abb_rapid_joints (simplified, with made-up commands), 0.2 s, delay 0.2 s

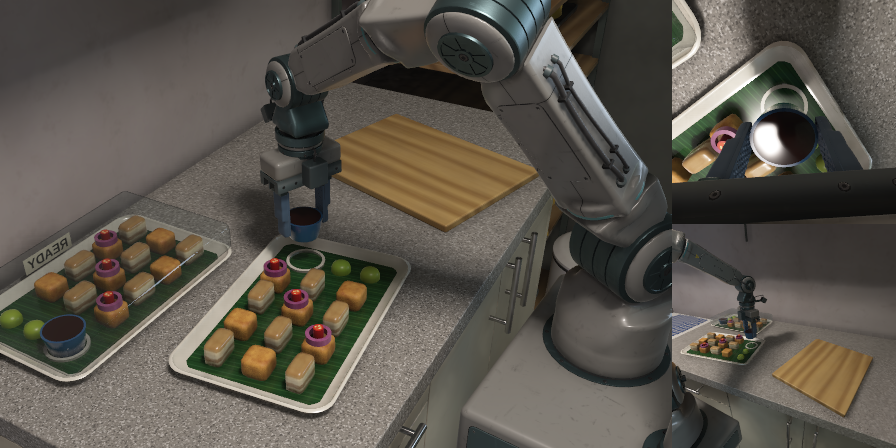R joints -60 34 -64 111 36 58 -2, 504 84 81, -1 -1 -100, -32 -95 1, 57. Torso joints 518. Camera -81 850 682, 48 -70 -53, -83 -57 0
MoveAbsJ [-59.7,34.3,-64.3,111.1,35.9,58.3,-2.3], v10, fine, tool0;
g_MoveTo 57.0;
Set_torso [518.3];

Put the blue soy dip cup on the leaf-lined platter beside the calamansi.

MoveAbsJ [-58.7,35.1,-63.0,111.8,37.0,57.0,-3.1], v40, fine, tool0;
g_MoveTo 54.8;
